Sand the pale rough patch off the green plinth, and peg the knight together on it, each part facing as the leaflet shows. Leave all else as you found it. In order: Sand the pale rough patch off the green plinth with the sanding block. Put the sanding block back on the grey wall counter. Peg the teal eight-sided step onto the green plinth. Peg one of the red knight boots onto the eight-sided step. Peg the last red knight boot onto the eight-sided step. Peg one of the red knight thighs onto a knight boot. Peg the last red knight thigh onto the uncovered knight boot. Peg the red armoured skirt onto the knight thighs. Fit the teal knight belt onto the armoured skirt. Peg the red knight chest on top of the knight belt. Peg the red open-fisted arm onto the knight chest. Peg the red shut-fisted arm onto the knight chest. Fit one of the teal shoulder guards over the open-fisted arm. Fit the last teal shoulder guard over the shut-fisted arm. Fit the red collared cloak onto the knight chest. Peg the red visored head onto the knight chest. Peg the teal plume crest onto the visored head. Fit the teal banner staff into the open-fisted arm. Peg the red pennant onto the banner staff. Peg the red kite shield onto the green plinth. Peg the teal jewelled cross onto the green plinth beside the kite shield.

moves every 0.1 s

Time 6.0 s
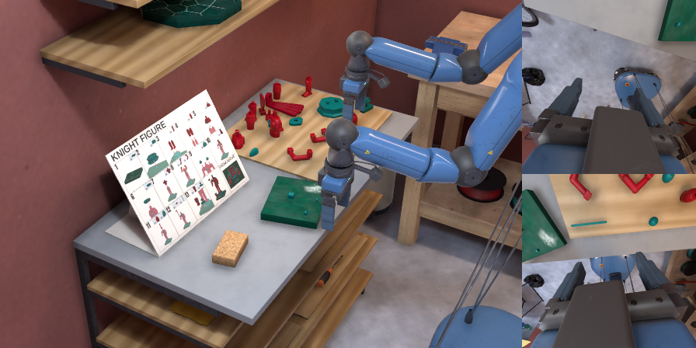C534 R575783738500600500543500590094e653737729 L552784619500600500543500590094e628749624

hold
L500501499500498500500
L499503497500494500500
L497505494500489500500
L496507491500485500500
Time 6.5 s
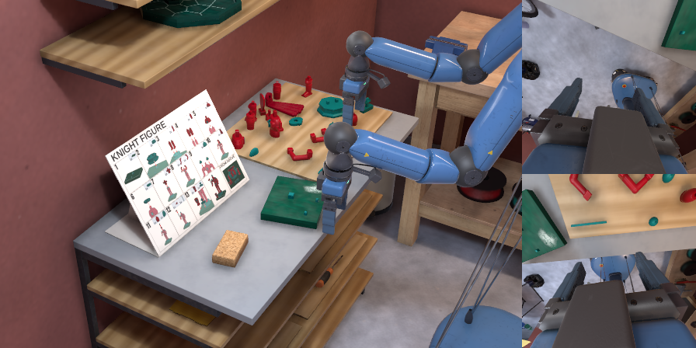C534 R575783738500600500543500590094e653737729 L551786617500600500532500595094e628749623

L496508489500483500500
L496509489500482500497
L495509490500482500500
L496509490500482500500
L496509489500481501500
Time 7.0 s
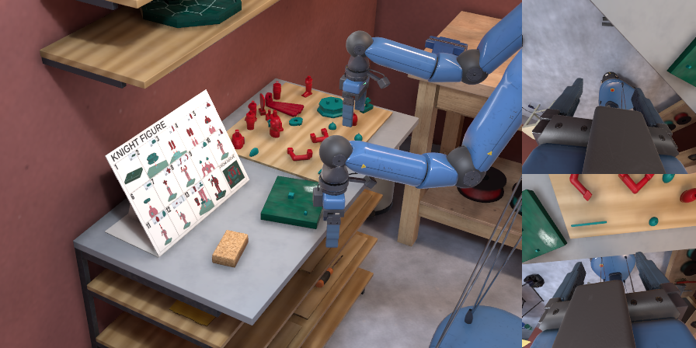C534 R574783738500600500543500590094e653737729 L548791611500600500497500600091e626748621

L496509489500481501500
L495509489500482500500
L495509489500482500497
L495509489500482500500
L496509490500482500500
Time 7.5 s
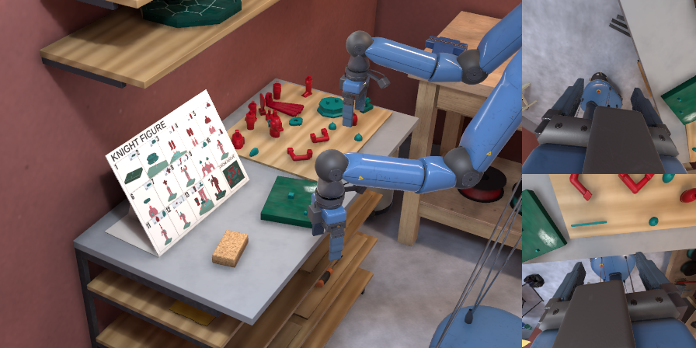C534 R574783738500600500543500590094e653737729 L546796605500600500462500592088e624747619

L496509490500482500500
L496509489499482500500
L496509489499482500500
L496509489500481500497
L496509489500481501500
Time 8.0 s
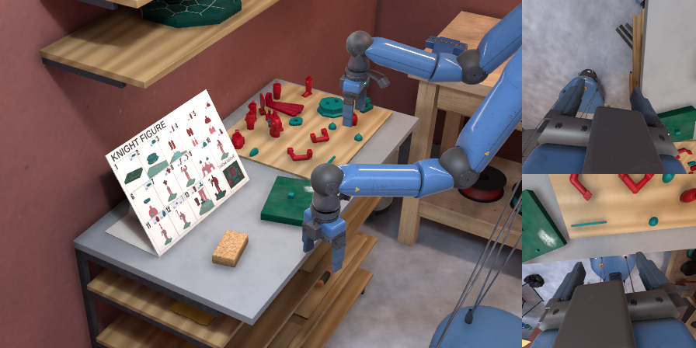C534 R574783738500600500543500590094e653737729 L543802599500600500431500573085e621746617

L495509490500482501500
L495509490500482500500
L496509489500482500500
L496509489500482500500
L495508489500482500497
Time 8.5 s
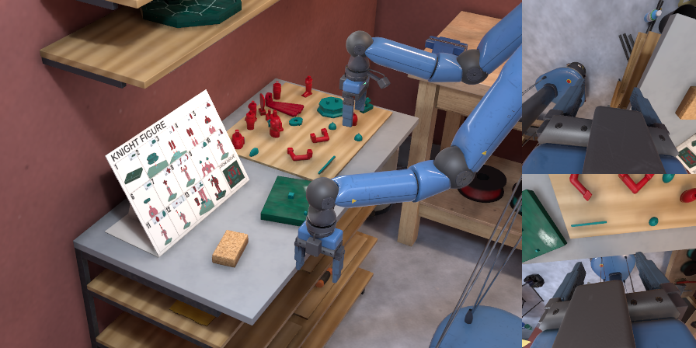C534 R574783738500600500543500590094e653737729 L540807593500600500410500544085e618743614

L496508490500483500500
L497507492500485500500
L497505494500489501500
L498503496500493501500
L499502497499496500500
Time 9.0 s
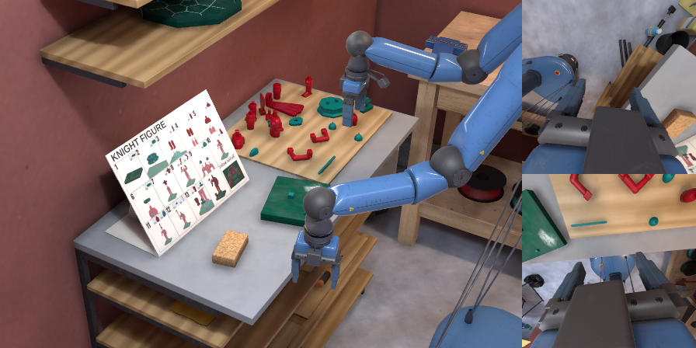C534 R574783738500600500543500590094e653737729 L539810589500600500403500523082e615742612

hold
L500499500500500500500
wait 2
L501500500 B501500500
B504500499
B509499498
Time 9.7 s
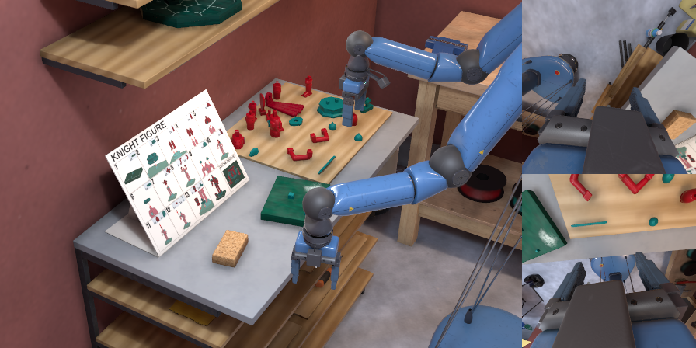C534 R574783738500600500543500590094e652737729 L538810589500600500403500523082e614741612

B513498497
B517498496
B521498495
B524498495
B527497495
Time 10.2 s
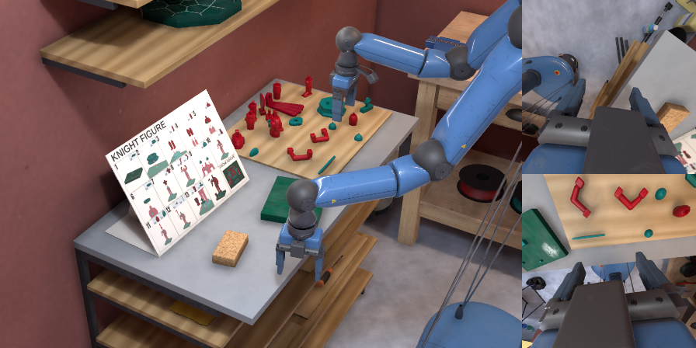C534 R567783746500600500545500589094e645737736 L528810598500600500403500524082e605741619

B529497494
B530497493
B531497493
B533496493
B533496493
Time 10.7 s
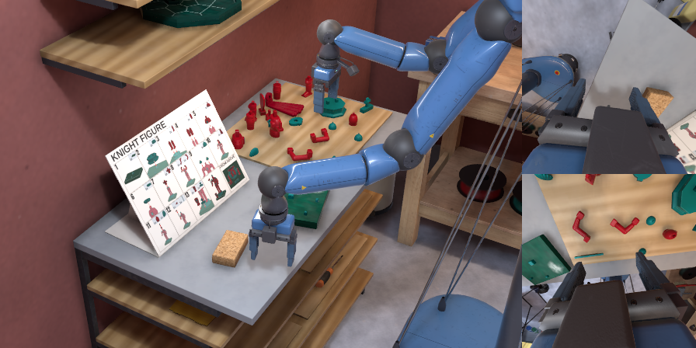C534 R554783758500600500547500588094e632737746 L512810611500600500404500527082e589741631

B532496493
B531497493
B530497493
B528497494
B525497494
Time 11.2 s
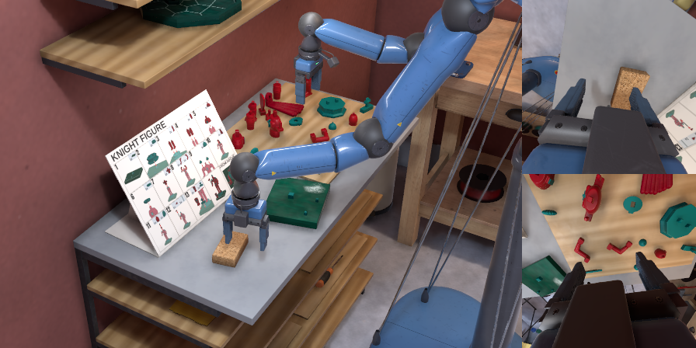C534 R542783771500600500549500587094e619737757 L496811626500600500404500529082e573741643

B522498495
B519498496
B515498497
B511499497
B507500498
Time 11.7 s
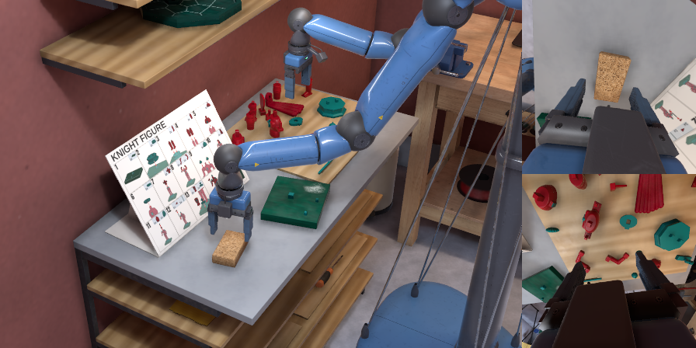C534 R535783779500600500551500586094e612737764 L487811634500600500405500531082e565741650

hold
hold
hold
hold
hold
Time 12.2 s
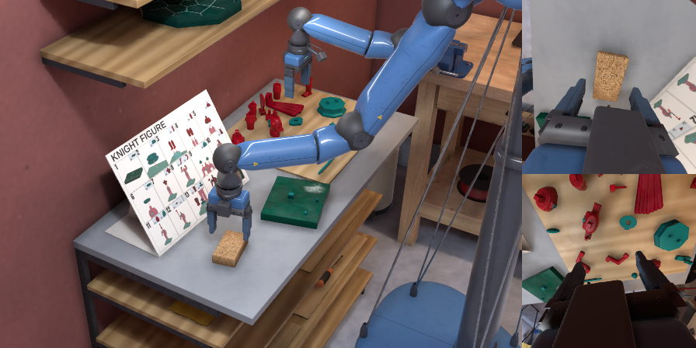C534 R535783779500600500551500586094e612737764 L486810634500600500405500531082e564741651

hold
L499506501
L499511501
L499507501
hold
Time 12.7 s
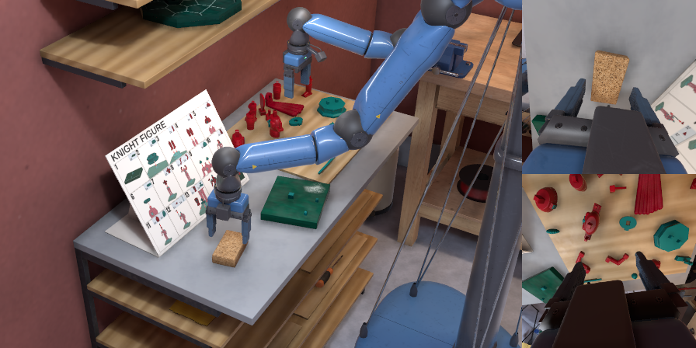C534 R534783780500600500551500586094e612737764 L486814635500600500405500531082e563741651

L500500500
hold
L501501500
L502507499
L503514498
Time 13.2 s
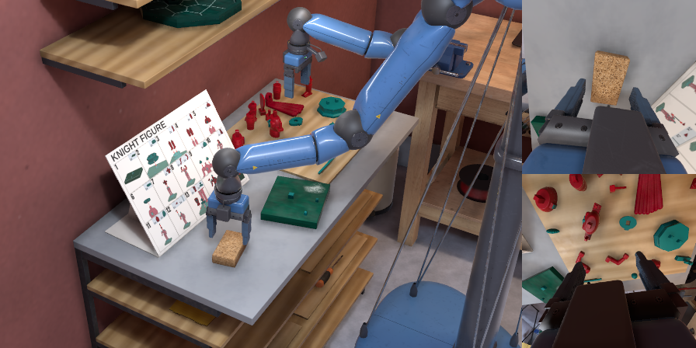C534 R534783780500600500551500586094e612737764 L486815635500600500405500531082e563741651

L502519498
L501520498
L501517499
L500511500
L500505500
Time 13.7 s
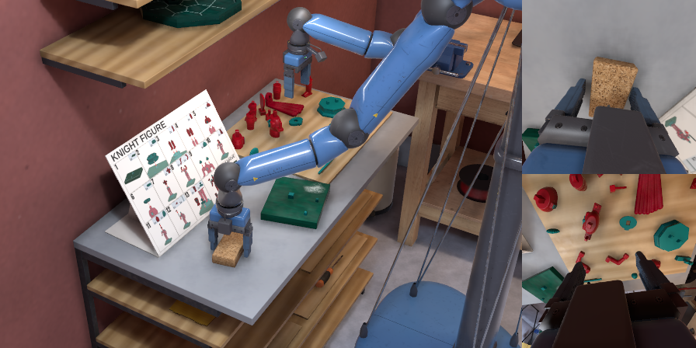C534 R534783779500600500551500586094e612737764 L487824634500600500405500531082e560739650

hold
hold
L500500500500499500460
L500500500500499500460
L500499500500500500460
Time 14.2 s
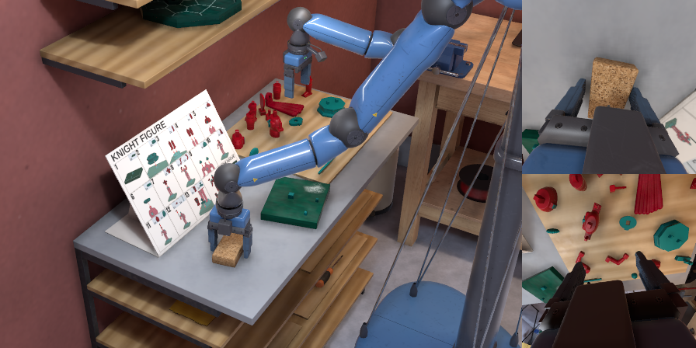C534 R535783780500600500551500586094e612737764 L487825634500600500405500530078e560739650

L501499500500500500460
L501500500500500500460
L500500500500500500490
L500500500500500500490
L500500500500500500490
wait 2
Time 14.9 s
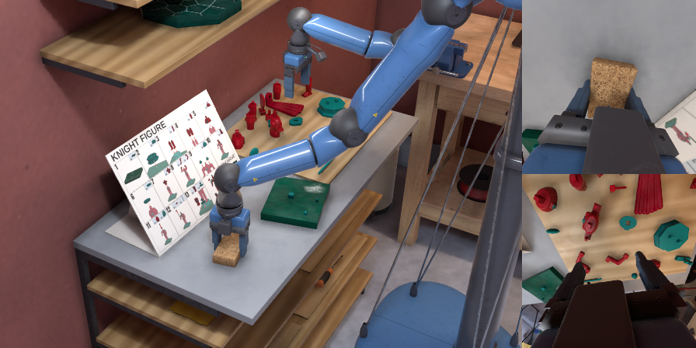C534 R534783780500600500551500586094e612737764 L487825634500600500405500530061e560739650

hold
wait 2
L500490500
L502480502500501500500
L510479511500508500500
L519485521500514500500
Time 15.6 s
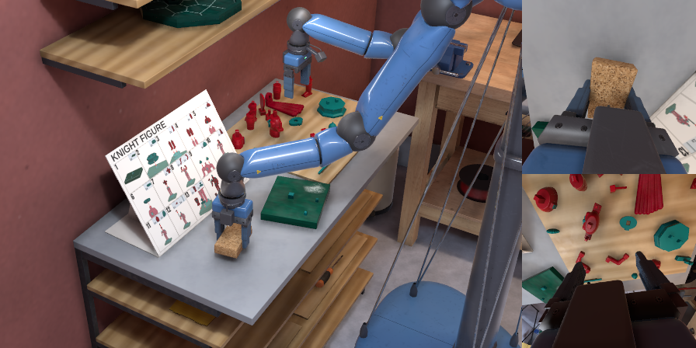C534 R534783779500600500551500586094e612737764 L489818637500600500407500538061e565742652

L523489526500517500500
L524492527500518500500
L524494527500518499500
L524494527500519499500
L524494526501518500500
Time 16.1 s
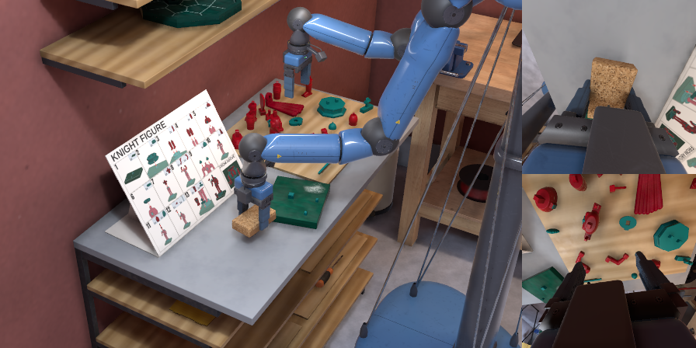C534 R534783780500600500551500586094e612737764 L503813653500600500426500567061e581750658

L524495526501518500500
L524495527500518500500
L524495527500518500500
L524496527500518499500
L524497527500518499500
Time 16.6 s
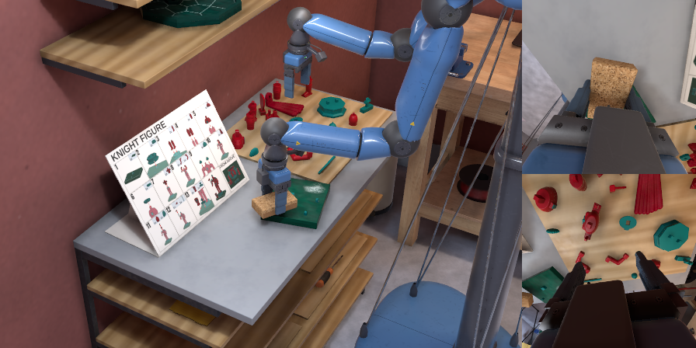C534 R535783780500600500551500586094e612737764 L516811668500600499454500589061e595754662

L523497526500518500500
L524498526501518500500
L524499527501518500500
L524499527500518500500
L524499527500518499500
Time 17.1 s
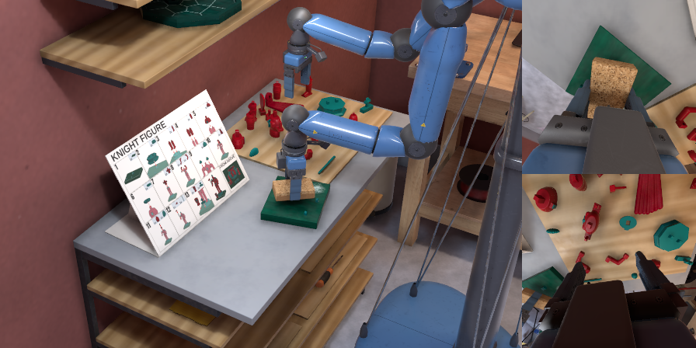C534 R535783779500600500551500586094e612737764 L530810683500600499488501599061e606755662

L524500527500518499500
L524500527500518500500
L523501526501517500500
L521502523501515500500
L517504519500513500500
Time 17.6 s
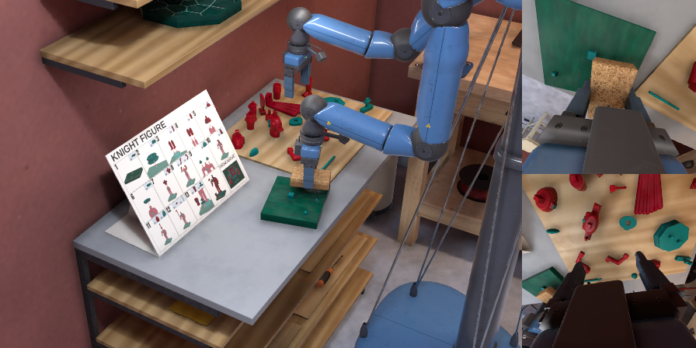C534 R535783780500600500551500586094e612737764 L542811697499600499520501598061e613755660

L511508512500509499500
L506510506501504499500
L502506502
hold
L500500500
hold
